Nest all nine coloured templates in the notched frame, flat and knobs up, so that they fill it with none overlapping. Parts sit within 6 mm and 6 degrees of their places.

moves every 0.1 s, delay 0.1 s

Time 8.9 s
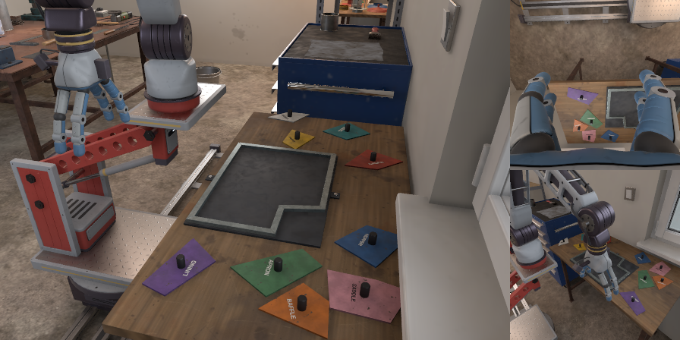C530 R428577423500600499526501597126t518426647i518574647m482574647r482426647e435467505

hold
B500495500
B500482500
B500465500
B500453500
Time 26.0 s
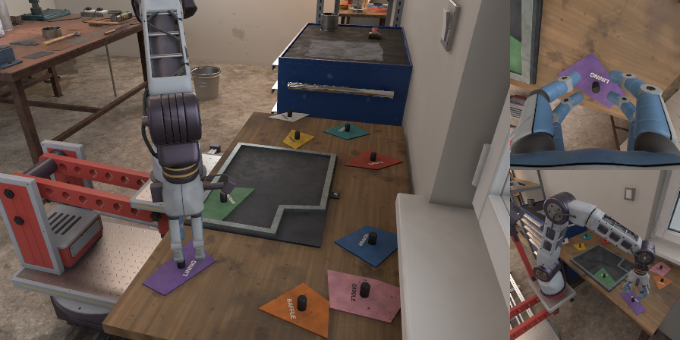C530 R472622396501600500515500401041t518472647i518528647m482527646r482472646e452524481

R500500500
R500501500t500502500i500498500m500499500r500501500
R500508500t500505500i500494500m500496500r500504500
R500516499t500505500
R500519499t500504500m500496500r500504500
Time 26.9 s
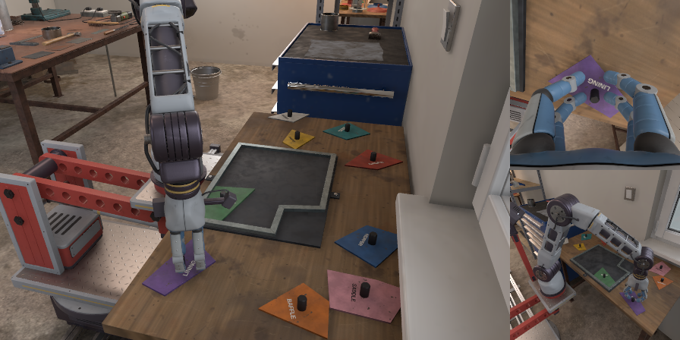C530 R472630395500600500515500401020t518481645i518517645m482518645r482481645e453525478

hold
Rr500499501
hold
Rt500499500i500502501m500495500r500505500
Rm500492498r500508498
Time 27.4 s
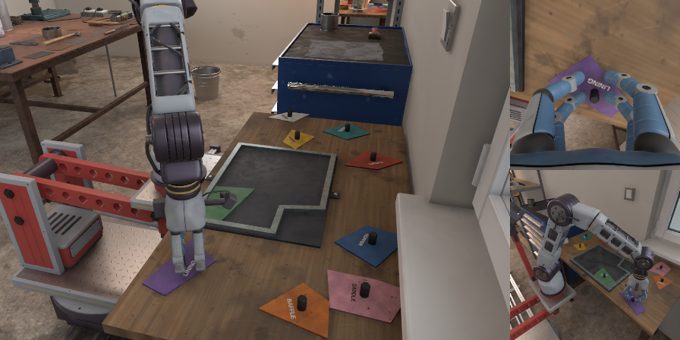C530 R472630395500600500515500401028t518478647i518521646m482522646r482478647e453525478

Ri500501500m500492498r500508498
Rm500492498r500508498
Rm500493498r500508497
Rm500493498r500508497
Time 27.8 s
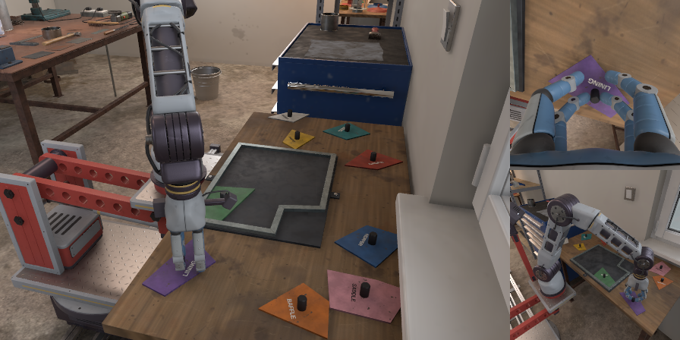C530 R472630395500600500515500401030t518477647i518523646m482513645r482485645e453525478

Rm500493497
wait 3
R500492500
R500485501
R502482503
R503485504
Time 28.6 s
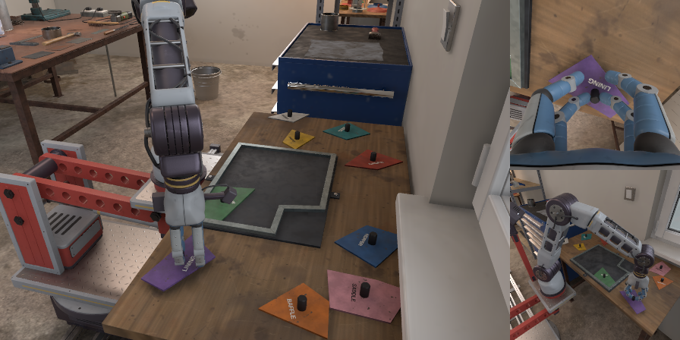C530 R472625396500600500515500401030t518477647i518523646m482513645r482485645e453524480

R503491503
hold
hold
hold
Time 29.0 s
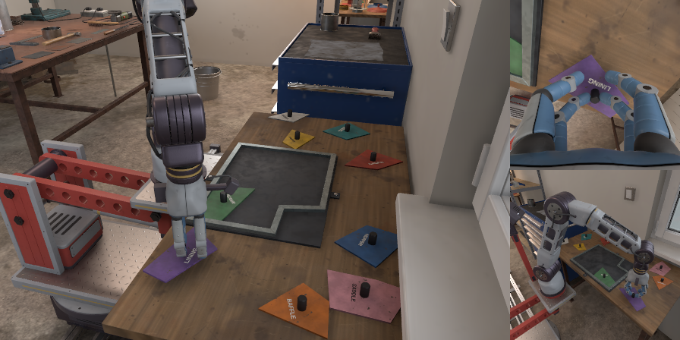C530 R473623397500600500515500401030t518477647i518523646m482513645r482485645e453524481

R504494504
R508488510501499499500
R514486518501492499500
R518490525500483500500
